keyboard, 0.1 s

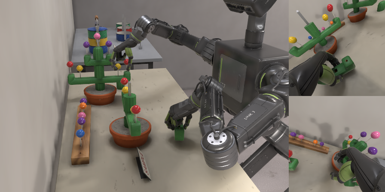R -102 438 1344, -2 98 -17, -99 0 11, 42, tips 15 18 124, 24 76 125, 6 75 125, -10 40 66, -21 39 60. L 135 588 1068, 2 98 21, 100 0 -9, 30, tips 15 -24 124, 24 -69 125, 7 -68 126, -10 -41 60, -21 -40 55. Base. Camera 640, 0 40 92, 100 0 0

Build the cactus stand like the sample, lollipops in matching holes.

L> a4 r21 s1 x15
